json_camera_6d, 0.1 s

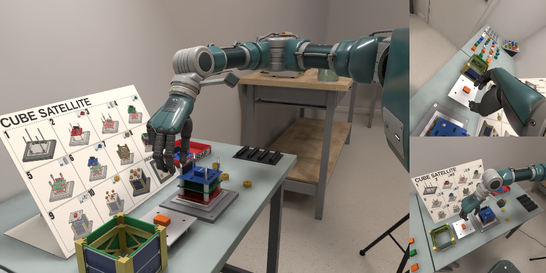R -61 55 697, 0 95 32, -46 28 -84, 38, tips 15 20 124, 24 73 125, 6 73 125, -10 40 65, -21 39 59. Base. Camera 420, -1 -95 -31
{"arm": {"position": [-0.061, 0.055, 0.697], "rotation": [0.886, 0.150, -0.439, -0.464, 0.277, -0.841], "gripper": 0.038, "thumb": [0.015, 0.020, 0.124], "index": [0.024, 0.073, 0.125], "middle": [0.006, 0.073, 0.125], "ring": [-0.010, 0.040, 0.065], "little": [-0.021, 0.039, 0.059]}, "base": [0.000, 0.000, 0.000]}

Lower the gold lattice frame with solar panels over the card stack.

{"arm": {"position": [-0.086, 0.071, 0.650], "rotation": [0.883, 0.150, -0.445, -0.470, 0.272, -0.840], "gripper": 0.037, "thumb": [0.015, 0.020, 0.124], "index": [0.024, 0.073, 0.125], "middle": [0.006, 0.073, 0.125], "ring": [-0.010, 0.040, 0.066], "little": [-0.021, 0.039, 0.058]}, "base": [0.000, 0.000, 0.000]}
